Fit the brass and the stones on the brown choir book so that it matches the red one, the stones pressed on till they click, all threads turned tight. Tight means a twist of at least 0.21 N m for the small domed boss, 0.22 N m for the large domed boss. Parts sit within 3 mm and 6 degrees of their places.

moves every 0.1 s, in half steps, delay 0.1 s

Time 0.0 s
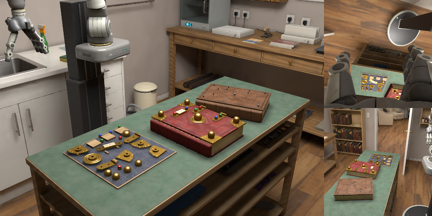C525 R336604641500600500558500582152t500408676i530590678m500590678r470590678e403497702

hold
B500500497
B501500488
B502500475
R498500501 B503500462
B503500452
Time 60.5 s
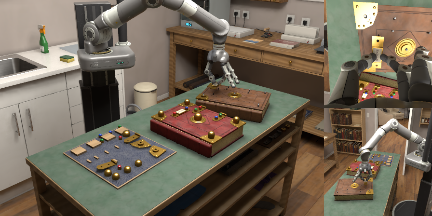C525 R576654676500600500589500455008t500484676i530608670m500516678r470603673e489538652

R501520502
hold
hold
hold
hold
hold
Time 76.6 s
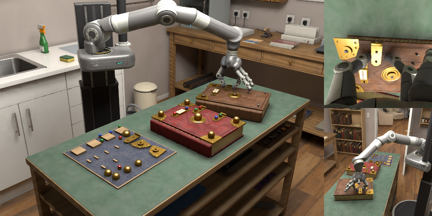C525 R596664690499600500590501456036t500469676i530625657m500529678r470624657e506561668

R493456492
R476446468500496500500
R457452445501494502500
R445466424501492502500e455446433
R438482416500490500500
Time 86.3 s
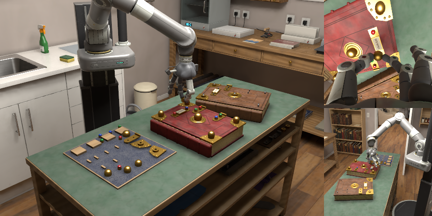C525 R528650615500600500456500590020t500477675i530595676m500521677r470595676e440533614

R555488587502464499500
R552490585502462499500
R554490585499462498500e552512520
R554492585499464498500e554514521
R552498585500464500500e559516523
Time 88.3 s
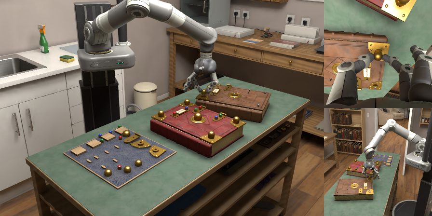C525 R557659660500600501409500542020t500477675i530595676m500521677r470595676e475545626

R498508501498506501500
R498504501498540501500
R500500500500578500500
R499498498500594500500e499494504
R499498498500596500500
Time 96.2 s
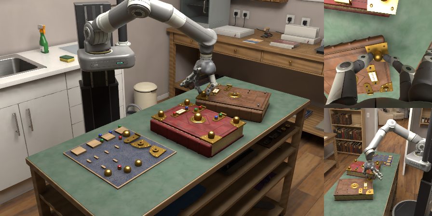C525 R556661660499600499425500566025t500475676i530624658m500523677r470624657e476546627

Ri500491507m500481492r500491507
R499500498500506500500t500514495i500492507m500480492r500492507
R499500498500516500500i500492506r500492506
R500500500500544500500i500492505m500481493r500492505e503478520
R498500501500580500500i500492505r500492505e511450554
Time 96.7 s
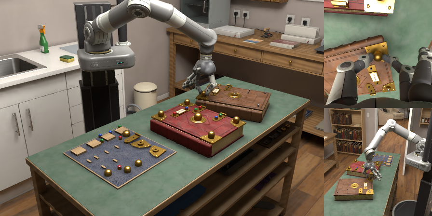C525 R556661660499600500431500573021t500477675i530612667m500521677r470612667e476545627

R500500500500600500500e516436575
R499500498500604500500i500493504r500493504
R499498498500602500500
R501500497500602500500
R501500497500604500500t500512496i500496502r500496502
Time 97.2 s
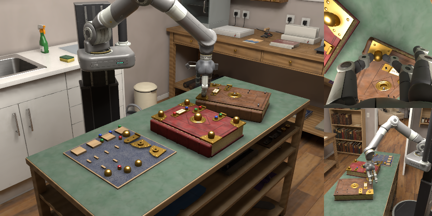C525 R556661660499600500518500598021t500477675i530601674m500522677r470602673e479534640

R501500497498606501500
R501500496498606501500t500511496i500497501m500482493r500497501
R499500496500606500500m500483494r500497501
R499500496500606500500i500497501r500497501
R498500494500608500500i500497501r500497501
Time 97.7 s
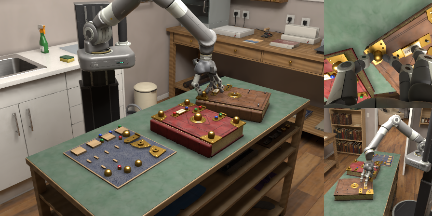C525 R556661660499600501593500537021t500477675i530597675m500522677r470597676e481530648

R498500494500608500500
R498500494498608501500
R498500494498606501500
R496500495500606500500
R496500495500608500500t500510497m500484495
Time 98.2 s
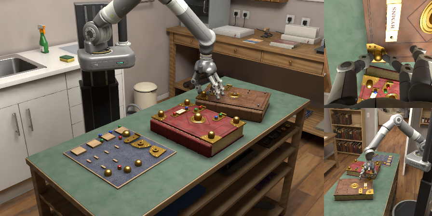C525 R556661660500600501580500440021t500477675i530595676m500522677r470594676e482526657

R496500495500608500500
R494500496498608501500m500485495
R495502498499608503500t500509497m500488496
R495502498501606502500t500508498m500491497
R495502498500606500500t500506498m500494498
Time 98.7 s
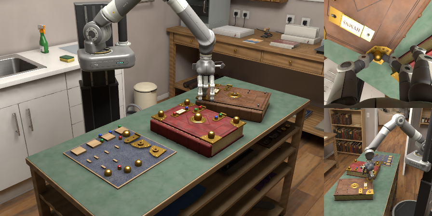C525 R556661660501600500489500401021t500476676i530595676m500521677r470594676e484524668

R496502499498608501500t500505498m500495498r500501500
R496502499498608501500t500504499i500503499m500497499r500503498
R496502499500586500500i500506497m500498499r500506497
R496502499500544500500t500506498i500506497m500495498r500506497
Rt500508497i500502499m500492497r500502499
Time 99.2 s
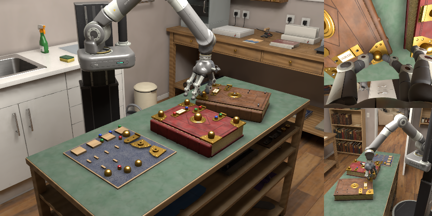C525 R556661660501600500415501447023t500475676i530598675m500521677r470598674e486524678

R497502499t500509497i500498501m500491497r500498501
Rt500510497i500496502m500489497r500496502
Rt500505498i500499501m500494498r500499501
Rt500501500i500502499m500499500r500502499
Rt500498500m500502500
Rt500497500m500503500
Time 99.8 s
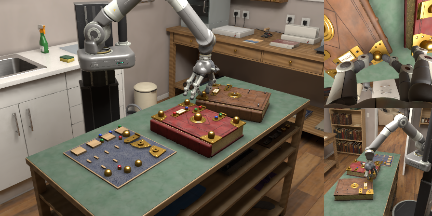C525 R556661660501600499414501448023t500474676i530599674m500521677r470599674e487524679

Rt500496500m500504500
Rm500504500
Rt500497500
Ri500505498r500504498
R500498500500480500500i500514492m500502501r500514492
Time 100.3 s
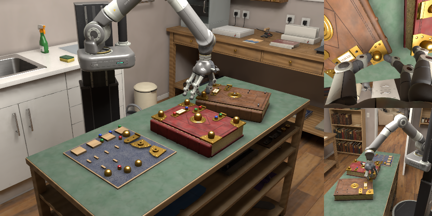C525 R556662659501600499415500448033t500470676i530600674m500526677r470600674e487524679

R500500500500440500500i500516490r500519488
R500500500500412500500i500514490r500517488
R500500500501402502500i500512491m500501500r500511491
R502498499501400502500i500508493r500507495e492504454
R500500500502400499500i500505495m500501500r500504497
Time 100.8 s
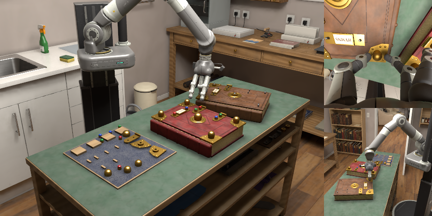C525 R556662660500600500466500406035t500469676i530621660m500528678r470621660e486524673

R499500498502402499500
R500500500500402500500
R501500502500402500500i500501499
R500500500501402502500
R499500498501400502500i500501500
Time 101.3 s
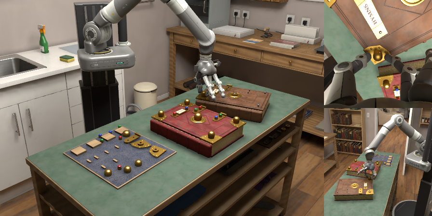C525 R556662660500600500557500418036t500469676i530624657m500528678r470624657e483525662

R500500500500400500500
R499500503500402500500
R498500501500402500500
R499500498500402500500
R500500500500402500500
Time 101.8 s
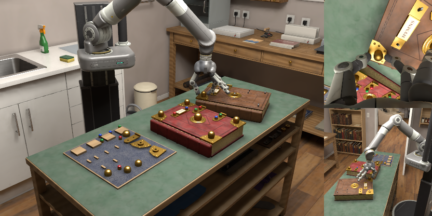C525 R556662660500600500600500499036t500469676i530625657m500528678r470624657e482528654

R501500502501400502500
R498500501501400502500
R499500498500402500500
R500500500502402499500
R499500503500400500500
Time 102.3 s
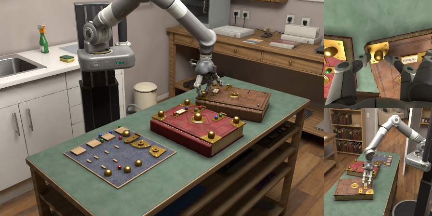C525 R556662660500600500559500581036t500469676i530625657m500528678r470624657e480531646

R500500500500402500500e494516470
R500500500500402500500
R499500498500400500500
R498500501500420500500
R499500503500460500500
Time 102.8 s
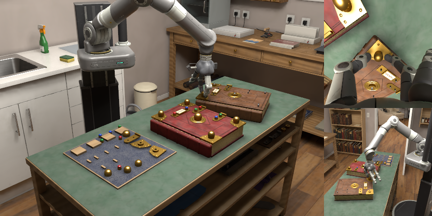C525 R556662660500600500469500595036t500469676i530625657m500528678r470624657e479535639

hold
hold
Rt500504500m500497500
Rt500506500m500495500
hold
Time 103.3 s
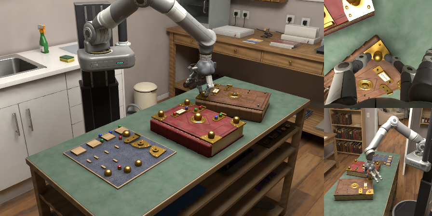C525 R556662660500600500460500592033t500470676i530625657m500527678r470624657e478535638

Rt500502499m500498499
Rt500506498i500498502m500491497r500499501
Rt500511496i500494505m500484494r500495504
Rt500515495i500491508m500479492r500491507
R499498498500508500500i500492507r500492506
R499498498500522500500i500492506r500492506
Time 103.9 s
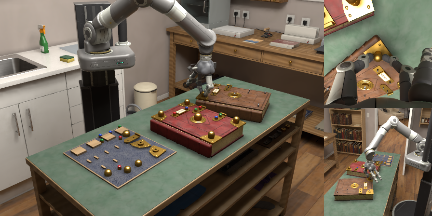C525 R556662660500600500461500592022t500476675i530618663m500521677r470618663e478535638

R500500500500554500500i500492506m500480493r500492505e506484528
R500500500500586500500t500512496i500494504r500492505
R500498500500600500500r500492505
R500500500500602500500r500492505
R499500498500604500500r500492505
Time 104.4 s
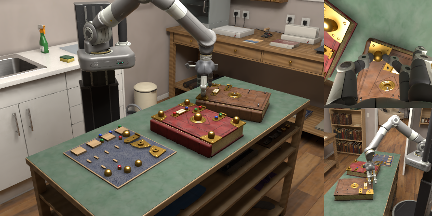C525 R556662660500600500528500596021t500477675i530605672m500522677r470606670e480532644

R501500497500606500500i500503498m500481493r500491504
R501500497500608500500
R501500497500608500500t500510496m500482493r500495502
R501500497500608500500
R499500496500608500500
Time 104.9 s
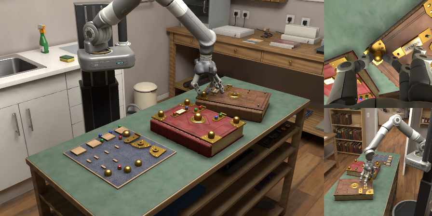C525 R556662660500600500596500527022t500477675i530604673m500522677r470596676e482529652

R499500496500606500500t500512496m500481493
R499500496500606500500m500480492
R499500496498608501500
R497500497498608501500
R497500497500608500500
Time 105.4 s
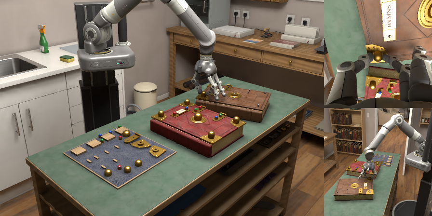C525 R557662660500600500573500431021t500476675i530604673m500521677r470595676e484526662

R496500495500608500500
R497500497500608500500
R495500498500608500500
R495500498500608500500
R495500498498608501500m500482494
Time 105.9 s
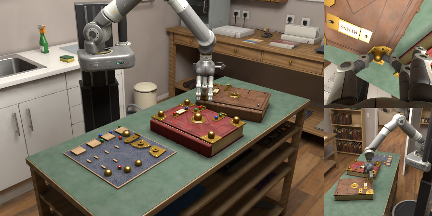C525 R557662660501600501478501402021t500476675i530604673m500521677r470595676e486524672

R496500499499606503500
R496502499501606502500t500511496m500484494
R496502499500608500500t500510497m500486495
R496500499498606501500t500508497m500488495
R498500501498574501500m500489496
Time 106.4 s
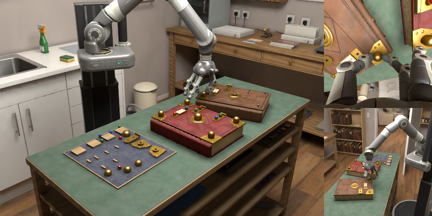C525 R556662659501600500405501468022t500476676i530604673m500521677r470595676e488525683

R498500501500530500500t500508497m500490496
R497500499500506500500m500489496
Rt500510497m500486495
hold
Rt500505499i500502499m500494498
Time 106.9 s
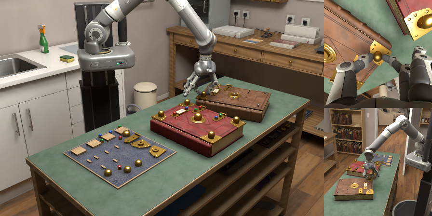C525 R556662659501600500400501492022t500475675i530604673m500521677r470595676e489526688

Rt500499500i500501500m500501500
Rt500498500m500502500
Rt500497500m500503500
Rt500496500m500504500
Ri500502499m500504500r500502499
hold
R501500502500498500500i500509494m500502500r500514492
